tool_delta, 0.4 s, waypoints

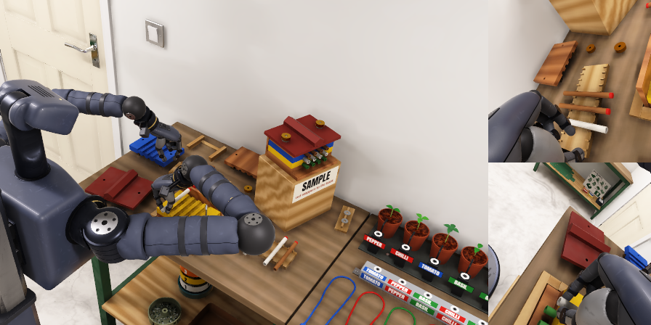R -164 1069 1156, 1 100 0, -81 0 59, 1, tips 15 35 125, 16 57 126, 7 45 64, -10 42 58, -22 42 52. L -175 1062 1394, 0 100 0, -96 0 -26, 9, tips 16 -30 124, 15 -63 125, 6 -44 74, -10 -40 66, -22 -39 60. Base. Camera 1153, 4 61 79, 100 -7 0

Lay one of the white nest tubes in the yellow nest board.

R502500518499501498499t502508498i501492498m500500500r500500501l500500500 L500500499500500500501t500500500i500500500m500500500r500500500l500500500 B500500500
